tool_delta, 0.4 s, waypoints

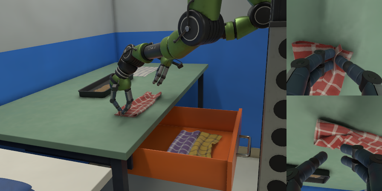R 48 317 1320, -46 89 4, 6 7 -100, 22, tips 0 -20 146, 12 19 146, -12 18 146. L -107 380 1100, 1 100 0, -96 1 29, 0, tips 0 10 146, 12 -7 148, -12 -6 148. Base. Camera 1204, -1 28 96, 100 5 0

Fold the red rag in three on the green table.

R500500499500500500501t500499500i500500500m500500500 L500475489484498500500t500481490i500516492m500515492 B500500500
